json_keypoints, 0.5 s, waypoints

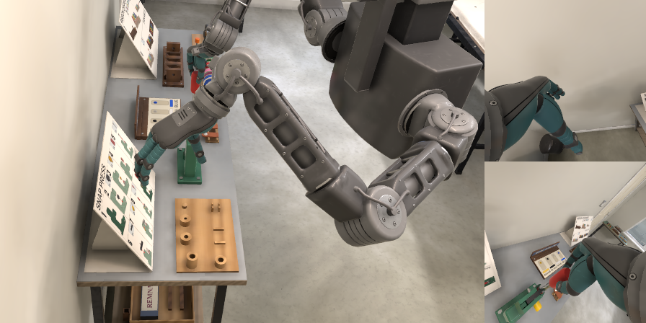R 311 -493 370, 0 0 -100, 11 -99 0, 15, tips 15 25 124, 16 66 126, 6 44 74, -10 40 66. L 633 159 642, 0 0 -100, -100 0 0, 96, tips 15 12 123, 21 -106 124, 4 -106 125, -13 -107 122. Base. Camera 911 862 1319, -39 -65 -65, -90 42 12
{"right": {"points": [311.0, -492.8, 490.1, 308.8, -475.9, 370.1, 312.8, -510.4, 370.2], "thumb": [15.3, 25.1, 124.4], "index": [15.5, 65.9, 125.9], "middle": [5.9, 43.7, 73.9], "ring": [-10.1, 40.0, 65.7]}, "left": {"points": [633.4, 159.4, 762.4, 575.4, 159.4, 642.4, 691.4, 159.4, 642.3], "thumb": [15.0, 12.0, 123.1], "index": [21.1, -105.6, 124.2], "middle": [4.0, -106.2, 125.3], "ring": [-12.6, -106.9, 121.5]}, "base": [0.0, 0.0, 0.000]}

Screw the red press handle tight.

{"right": {"points": [309.9, -493.0, 489.5, 315.4, -484.2, 369.6, 306.3, -502.1, 369.5], "thumb": [15.7, 33.8, 122.3], "index": [16.6, 58.0, 123.4], "middle": [5.9, 43.8, 70.9], "ring": [-10.1, 40.0, 62.7]}, "left": {"points": [633.4, 159.4, 762.4, 575.4, 159.4, 642.5, 691.4, 159.4, 642.4]}, "base": [0.1, 0.0, 0.000]}
